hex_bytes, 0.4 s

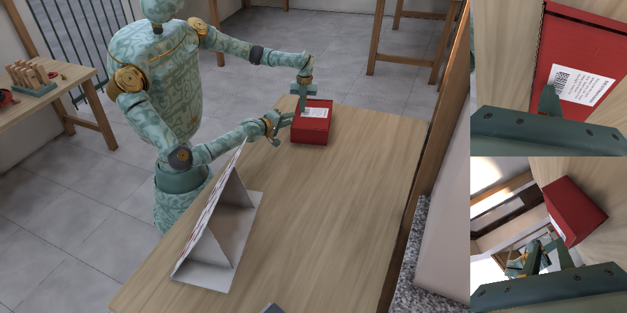R 141 840 1210, 80 21 57, -31 95 9, 30. L 209 881 1335, -6 98 -20, 96 1 -28, 0. Base. Camera 978, -7 64 76, 99 10 0

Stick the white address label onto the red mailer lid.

8046A26D18158007F39208F37465737FA7F8802C30800800800
